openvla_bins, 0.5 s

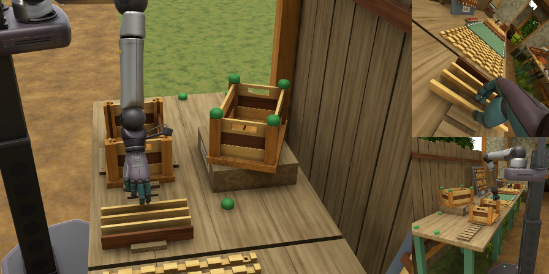R -185 179 1456, -1 86 50, 18 50 -85, 21, tips 15 29 124, 24 65 125, 6 65 125, -10 41 66, -22 39 59. Base. Camera 977, 1 -86 -51

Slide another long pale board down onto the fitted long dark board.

126 147 138 127 127 126 41 128 133 128 128 124 128 128 125 128 128 128 128 128 128 128 128 128 128
